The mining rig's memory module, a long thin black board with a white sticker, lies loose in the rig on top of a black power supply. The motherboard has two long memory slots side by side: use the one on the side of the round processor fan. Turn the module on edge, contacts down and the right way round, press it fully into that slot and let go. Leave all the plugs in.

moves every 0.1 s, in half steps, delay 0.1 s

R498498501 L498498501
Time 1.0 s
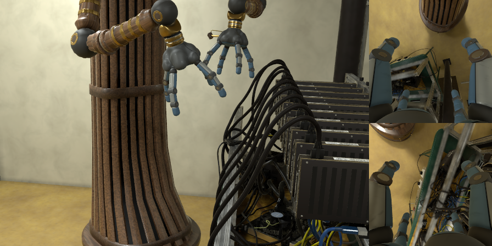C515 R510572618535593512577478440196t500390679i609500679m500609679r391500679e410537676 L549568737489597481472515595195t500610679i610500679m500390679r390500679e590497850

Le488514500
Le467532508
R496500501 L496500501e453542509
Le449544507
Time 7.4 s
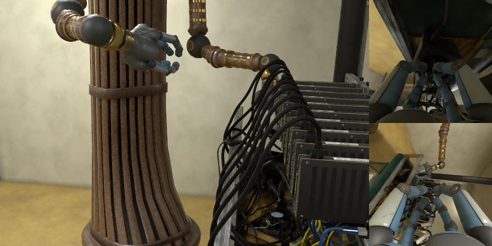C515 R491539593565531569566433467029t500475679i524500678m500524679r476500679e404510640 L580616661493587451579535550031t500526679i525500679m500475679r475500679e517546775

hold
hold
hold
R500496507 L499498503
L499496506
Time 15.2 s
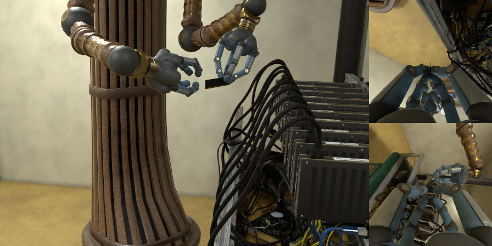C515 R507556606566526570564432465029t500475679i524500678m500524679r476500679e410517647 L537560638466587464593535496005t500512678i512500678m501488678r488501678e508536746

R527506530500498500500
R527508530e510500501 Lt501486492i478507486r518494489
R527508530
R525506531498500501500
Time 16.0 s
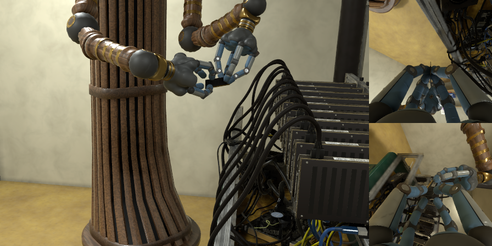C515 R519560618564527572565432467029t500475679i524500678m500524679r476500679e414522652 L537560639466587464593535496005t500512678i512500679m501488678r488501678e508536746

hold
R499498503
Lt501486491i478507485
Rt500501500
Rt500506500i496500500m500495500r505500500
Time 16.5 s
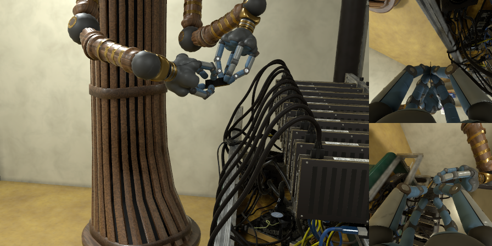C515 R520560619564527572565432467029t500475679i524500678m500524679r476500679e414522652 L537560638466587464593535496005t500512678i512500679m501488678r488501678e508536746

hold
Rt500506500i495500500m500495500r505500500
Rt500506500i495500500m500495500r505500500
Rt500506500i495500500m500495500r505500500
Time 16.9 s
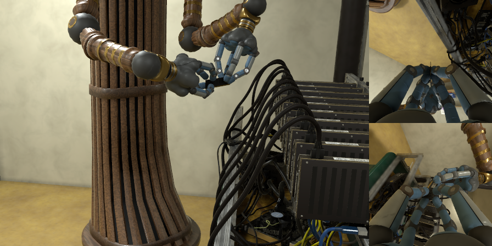C515 R520560619564527572565432467018t500482679i519500679m500519679r480500679e414522652 L537560639466587464593535496005t500512678i512500679m501488678r488501678e508536746

Rt500506500i495500500m500494500r505500500
Rt500506500i495500500m500494500r506500500
Rt500500499i495500500m500494499r501500499
Ri494500500m500499499
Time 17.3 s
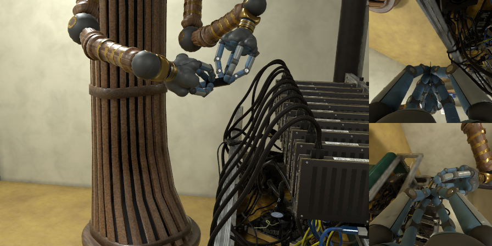C515 R520560619564527572565432467008t500488681i514500680m500515680r485501680e414522652 L538560639466587464593535496005t500512678i512500679m501488678r488501678e508536746

Rt500509495i492500495m500490494r510499494 Lt501486491i478508485m497520487r518493489
Rt500517491i483501488m501481488r520499489 Lt501486491
Rt500521489i477501483m501474483r527499484 Lt501486491
Rm501474483 Lt501486491
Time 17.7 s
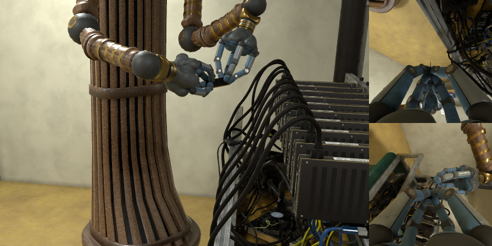C515 R520560619564527572565432467004t500490678i512500678m499513679r487502678e414522653 L537560638466587464593535496005t500512678i512500678m500488678r488501678e508536746

Ri476500483m502473482r525497484 Lt501486491
Rt500518489 Lt501486491
Rt500518488i475499482m502472481r526497483 Lt501486491
Rt500519488i474499482m502471481 Lt501487492i478506486m497519488r517495490
Ri474500481m502471480r527496482 Lt501494496i489504494m499509495r508496495
Rt500520487i473500481 Lt500501500i500501500m500501500r500499500
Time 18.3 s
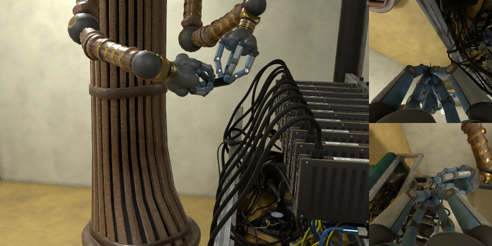C515 R520560619564527572565432467003t500491679i511500678m499513679r487502678e414522653 L537560638466587464593535496005t500513678i512500679m500488678r488501678e508536746

Rm502470479 Li501500500m500499500r499500500
Lt500501500i501500500m500499500r499500500
Lt500502499i501501499m499498499r498499499
Lt500503499i503501499m499497499r497499499
Lt500506500i507501499m499494499r493499500
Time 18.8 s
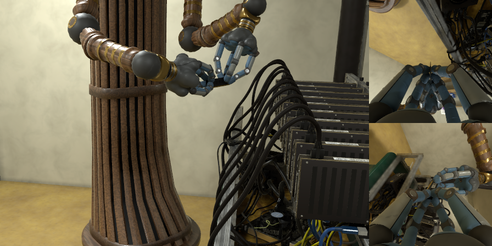C515 R520560619564527572565432467003t500491679i511500678m499513679r487502678e414522652 L537560639466587464593535496010t500516678i514499679m501485678r486501678e508536746

Li508501500m499494500r493499501
Lt500502501i504500500m500496501r496499501
Lt500500501i501500501
Lr500500501
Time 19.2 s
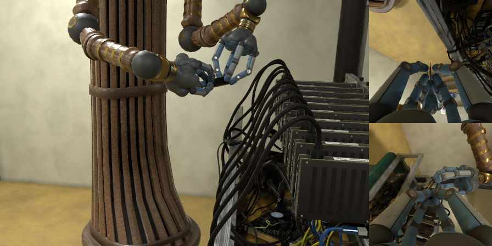C515 R520560619564527572565432467003t500491679i511500678m499513679r487502678e414522652 L537560638466587464593535496021t500520679i521500679m500479679r479500678e508536746

hold
Ri473500480m503470479r527495482
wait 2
L503494505
L507484510t500501500
L510472515t500502500i502500500m500498500r498500500
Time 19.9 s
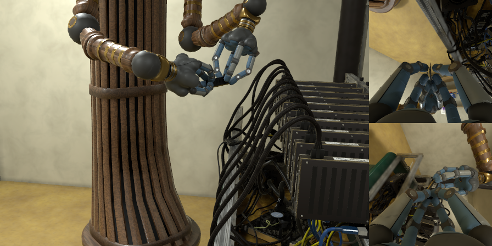C515 R520560619564527572565432467003t500491679i511500678m499512679r487502678e414522652 L538559639466587464593535496021t500520679i520500679m500479679r480500679e508536746

L516460521t500501500i501500500m500499500r499500500
R493496497t499520487i473501480m504470479r527494482 L518452524t500503500i503500500m500497500r497500500
R482498483 L516450525
R466498463 L499458532500496500500e516504506
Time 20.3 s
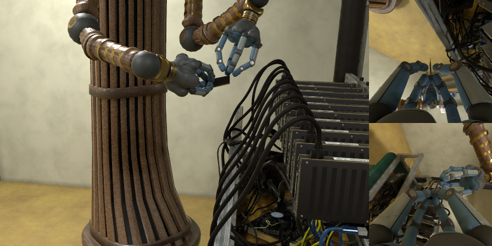C515 R519560618565527572565432466003t500491679i511500678m499512679r487502678e414521651 L541550643466587464594535496026t500523679i522500679m500477678r478500679e510535744

R451498444 L473470539500492500500e520520537
R444492434499502503500 L448482548500490500500e508528559
R445486431499506503500 L429492556498486501500e495528573
R451476429498514501500 L420496560499486503500
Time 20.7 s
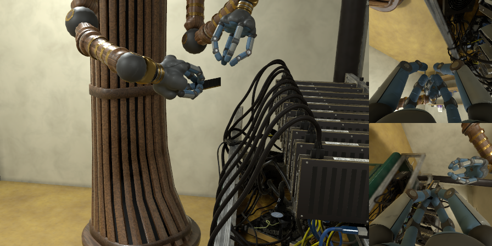C515 R508560604565527571565433465003t500490679i511500678m499512679r487502678e413514643 L534544651469587461594534503028t500524679i524500679m500476679r476500679e511541758

R462464427498522501500 L418498561501486502500
R469458424499526503500t499520487m505470479r527493482 L420498560501484502500
R473456422499528503500e474476482 L421498559499484503500
R473454422499530503500e468478485 L420498557499486503500
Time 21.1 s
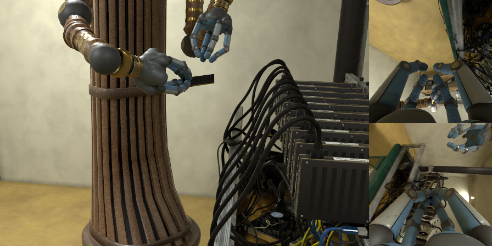C515 R500552586576528559559433455003t500490679i511500678m499512679r487502678e407509639 L516544664475587457593535515028t500524679i524500679m500476679r476500679e512546777

R471454423499530503500 L419498558501486502500
R473452422498530501500 L420498557501484502500
R474452424498530501500 L424498555500486500500
R472454425499532503500 L438498548500490500500
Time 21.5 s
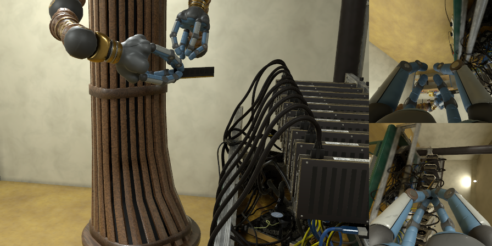C515 R494542567587529540549434443003t500490679i511500678m499512679r487502678e401506637 L498544676480587454590535527028t500524679i524500679m500476679r476500679e517548791

R473454427499530503500 L456498536501492502500
R479462439498524501500t499520488i472502480r526492483 L475498521
R487472458498518501500e486486493 L491500508
R494486480500512500500
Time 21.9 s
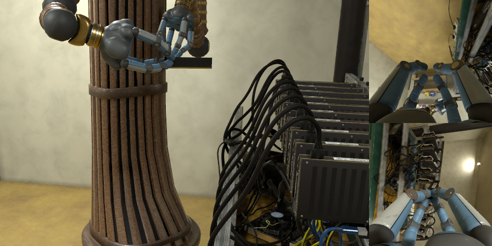C515 R488534551592531522538434435003t500490679i511500678m499512679r487501678e397503636 L489543682482587454588535531028t500524679i524500679m500476679r476500679e518548795

R497492495 L502498503498500501500
Rt499520487
L501498504500500500500
R502498506
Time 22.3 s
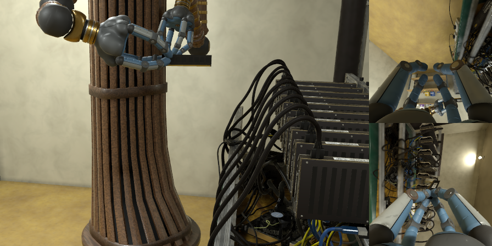C515 R488533548593531519535435433003t500490679i511500678m499512679r487501678e396503636 L489543682482587453588535531028t500524679i524500679m500476679r476500679e518548795

hold
hold
hold
R501500504 L502504503
R501506504e506504494 L501510504e499510496
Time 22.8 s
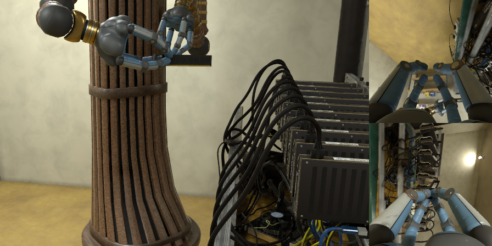C515 R488533548593531519535434433003t500490679i511500678m499512679r487501678e396503636 L489543682482587454588535531028t500524679i524500679m500476679r476500679e518548795

R501514504e504514495 L499516503e500518493
R501520504e504520495 L499520503e497524492
R499524503t499520487m506470479r526491483e504524495 L499526503e496530493
R501532504t499520487e504530495 L502532503e497536495
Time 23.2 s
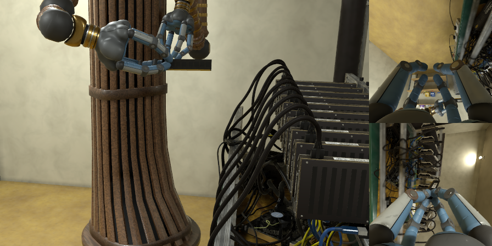C515 R488537548593531519535434433003t500490679i511500678m499512679r487501678e396509636 L489548682482587454588535531028t500524679i524500679m500476679r476500679e519553795

R501536504t499520487e506534494 L502538503e498538497
R501542504t499520487e507536496 L501544504e500540500
R501548504t499520487i472502479e508536495 L501550504e502540503
R501544504t499520487e507536496 L499546503e500540500
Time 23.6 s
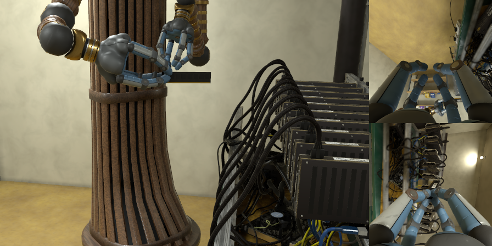C515 R488547548593531519535435433003t500490679i511500678m499512679r487501678e397518636 L489557682482587454588535531028t500524679i524500679m500476679r476500679e519562796

R501538504t499520487m507470479e507536496 L499542503e498540497
R501536504t499520487e504536495 L501538504e497540495
R501536504t499520487r526490483e504534495 L502538503e497540495
R501536504t499520487e506534494 L502538503e497540495
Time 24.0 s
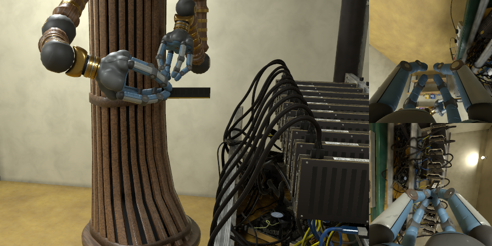C515 R488556548593531519535434433003t500490679i511500678m500512679r487501678e397525636 L489566682482587453588535531028t500524679i524500679m500476679r476500679e520568796

R502536503t499520487e506534494 L501538504e497540495
R502534503t499520487e504536495 L501536504e496540493
R499536503t498520487m507471479e504536495 L499538503e497540495
R499536503t498520487i472503479e504536495 L499538503e497540495
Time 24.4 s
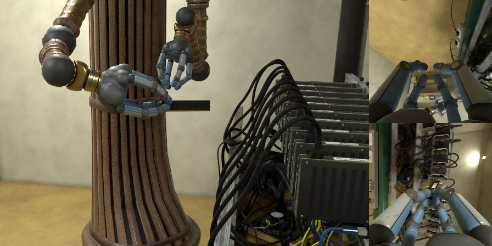C515 R488565548593531519535434433003t500490679i511500678m500512679r487501679e397536636 L489576682482587453588535531028t500524679i524500679m500476679r476500679e519580796

R501538504t498520487e505536497 L499540503e498540497
R501536504t498520487e505536497 L501540502e498540497
R501536504t498520487e504536495 L502538503e497540495
R501538504t498520487e504536495 L501540504e498540497
